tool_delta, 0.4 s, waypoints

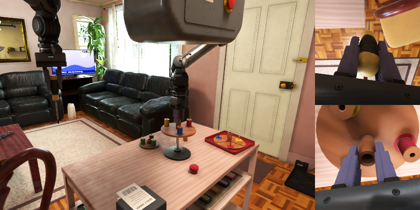R 110 336 935, 0 100 0, 73 0 69, 25. L -384 128 715, -1 100 0, -85 -1 -53, 27. Base. Camera 1330, 0 27 96, 100 -1 0

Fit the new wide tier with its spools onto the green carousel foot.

R500500547500500500490 L500500500500500500491 B500500500
